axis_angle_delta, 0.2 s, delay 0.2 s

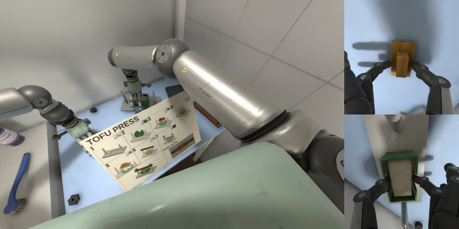R 662 15 62, -2 -1 -100, -94 33 1, 38, tips 0 -29 145, 23 88 139, 0 26 146, -23 89 139. L 501 309 29, 0 0 -100, 96 28 0, 41, tips 0 30 145, 23 -102 129, 0 -28 146, -23 -102 129. Base. Camera 124 -20 608, 54 -18 -82, -32 -95 0

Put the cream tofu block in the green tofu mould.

right position: 0.0 0.0 -0.1; rotation: -0.70 0.47 0.53 0.1; gripper: 4.0; thumb: 0.0 -0.1 0.0; index: 0.0 0.0 0.0; middle: 0.0 0.1 0.0; ring: 0.0 0.0 0.0
left position: 0.0 0.0 0.0; gripper: 3.2; thumb: 0.0 -0.5 0.0; index: 0.0 -0.1 -0.1; middle: 0.0 0.4 0.0; ring: 0.0 0.0 0.0
base: 0.0 0.0 0.0
